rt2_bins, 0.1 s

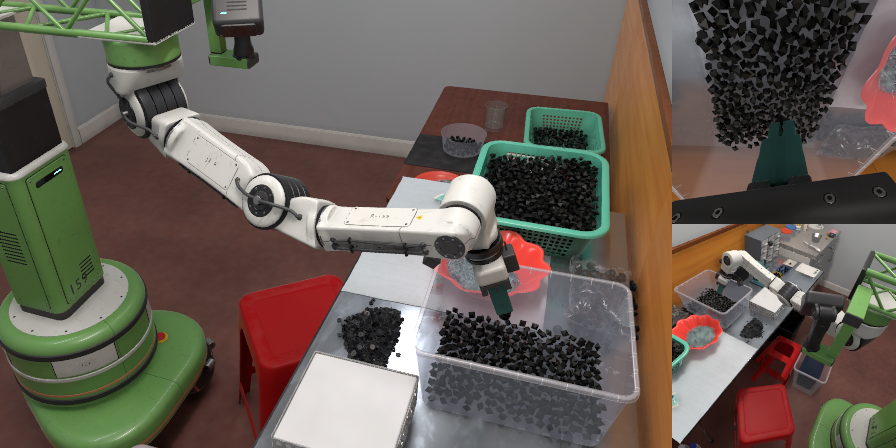R 1065 -121 881, 34 13 -93, -32 95 1, 2. Camera 1076 -983 1606, -29 78 -56, 94 33 -2

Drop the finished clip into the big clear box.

0 129 126 116 128 128 128 246
